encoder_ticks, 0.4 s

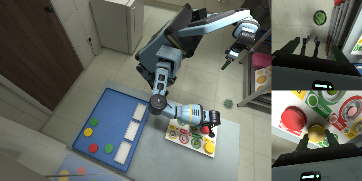R joints -49 102 79 101 98 -92 54, 443 -462 61, -13 7 -99, -51 -86 0, 58. L joints 146 9 -84 92 114 -98 85, 431 -23 254, 0 0 -100, 0 -100 0, 110. Torso joints 338. Base. Camera 248 -914 1009, -27 43 -86, 85 52 0
1492,3213,2942,3198,3167,996,2662,58,3704,2154,1087,3092,3345,932,3020,110,338,0,0,2048

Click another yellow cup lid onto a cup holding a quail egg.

1512,3203,2914,3222,3163,1011,2674,48,3702,2154,1086,3093,3344,934,3020,110,340,0,0,2048
